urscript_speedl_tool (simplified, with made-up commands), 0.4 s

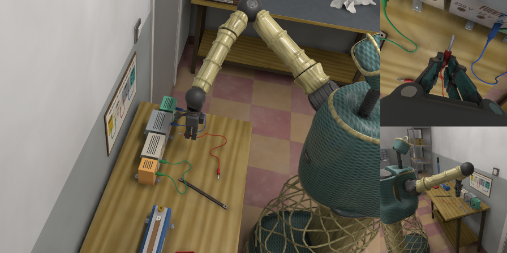R 125 1413 1310, 1 100 0, 18 -1 98, 13. Camera 1518, 6 72 69, 100 -8 0

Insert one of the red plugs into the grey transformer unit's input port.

speedl(in_tool([0.065, 0.022, 0.093, 0.00, 0.00, 0.00]), a=5)
rq_move(255)
